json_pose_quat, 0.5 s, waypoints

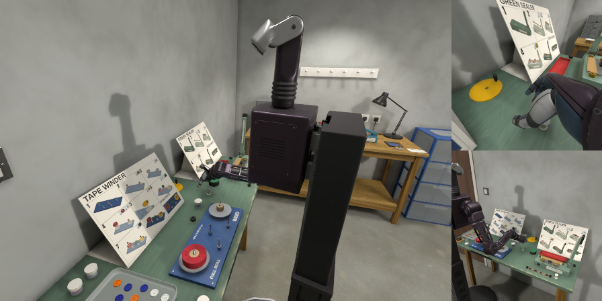R 507 -246 80, 56 27 -79, 43 -90 0, 31, tips 13 9 104, 13 70 105, 5 36 62, -8 34 55, -18 33 50. Base. Camera -87 598 686, 43 -82 -38, -89 -46 1
{"arm": {"position": [0.507, -0.246, 0.080], "rotation": [0.072, -0.922, -0.208, -0.318], "gripper": 0.031, "thumb": [0.013, 0.009, 0.104], "index": [0.013, 0.070, 0.105], "middle": [0.005, 0.036, 0.062], "ring": [-0.008, 0.034, 0.055], "little": [-0.018, 0.033, 0.050]}, "base": [0.000, 0.000, 0.000]}

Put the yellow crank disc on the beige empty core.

{"arm": {"position": [0.505, -0.247, 0.081], "rotation": [0.072, -0.922, -0.209, -0.319], "index": [0.012, 0.070, 0.105], "middle": [0.005, 0.037, 0.062], "little": [-0.018, 0.033, 0.049]}, "base": [0.027, -0.007, 0.000]}
